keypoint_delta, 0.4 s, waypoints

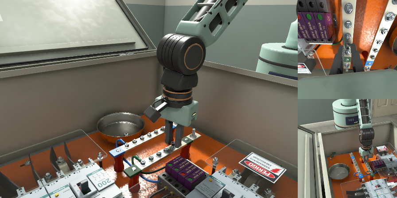R 66 307 422, 0 100 0, -80 0 60, 15. Camera 1005, 1 39 92, 100 -2 0

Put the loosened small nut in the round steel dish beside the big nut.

R500499500471500485529500513
